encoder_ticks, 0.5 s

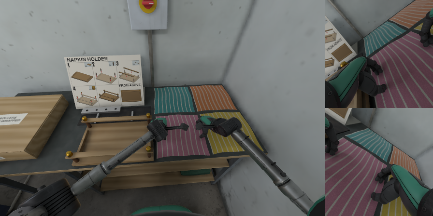R joints 2 35 -17 105 22 -55 28, 467 -230 16, 3 13 -99, 100 0 3, 35, tips 15 16 125, 23 66 125, 6 67 125, -10 40 66, -21 39 60. L joints 28 12 -56 90 -3 -69 61, 468 -43 16, 3 -11 -99, -100 0 -3, 34, tips 15 -17 124, 24 -66 125, 7 -66 125, -10 -40 66, -22 -39 59. Torso joints 336. Base. Head -4 44. Camera 99 -6 593, 69 -5 -72, -7 -100 0
2068,2442,1855,3247,2302,1425,2368,35,15,16,125,23,66,125,6,67,125,-10,40,66,-21,39,60,2361,2180,1406,3077,2019,1262,2746,34,15,-17,124,24,-66,125,7,-66,125,-10,-40,66,-22,-39,59,336,0,0,2048,2003,2549

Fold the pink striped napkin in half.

2068,2440,1854,3241,2298,1434,2367,16,15,27,124,23,56,126,6,57,125,-10,40,66,-22,39,60,2362,2180,1405,3072,2016,1266,2747,24,15,-18,125,24,-56,125,7,-57,125,-10,-40,65,-21,-39,58,335,0,0,2048,2003,2549
